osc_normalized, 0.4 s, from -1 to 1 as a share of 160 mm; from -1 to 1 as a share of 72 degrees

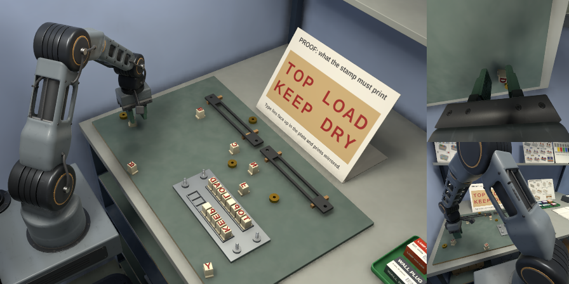R 412 268 81, -1 -3 -100, -100 7 0, 30. Base. Camera -12 -851 1070, 39 62 -69, 84 -54 0

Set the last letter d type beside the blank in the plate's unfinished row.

[0.002, 0.252, -0.009, 0.021, -0.005, -0.204, 0.36, 0.000, 0.000, 0.000]
